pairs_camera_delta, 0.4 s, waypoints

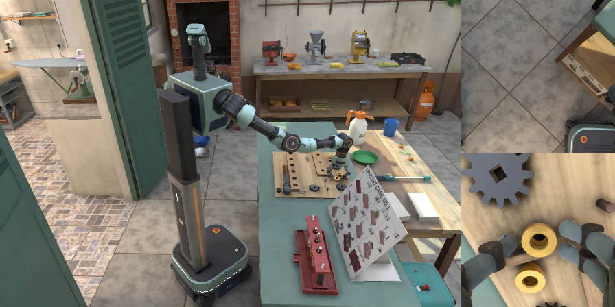R 593 133 1748, 3 84 53, -94 -15 30, 38, tips 0 -28 146, 12 27 146, -12 27 147. L -56 -450 2306, 38 60 70, 62 40 -68, 126, tips 0 75 145, 12 -74 147, -12 -74 147. Base. Camera 1100, -4 -85 -53

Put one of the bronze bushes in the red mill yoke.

R: position x=+0 y=+1 z=+0 rotation rx=-0.2 ry=-0.4 rz=-0.2 grip=-17 thumb thumb_x=+0 thumb_y=+12 thumb_z=+0 index index_x=+0 index_y=-12 index_z=+0 middle middle_x=+0 middle_y=-12 middle_z=+0 | L: position x=-1 y=+0 z=+0 | base forward=+0 left=+0 turn_left=+0.0
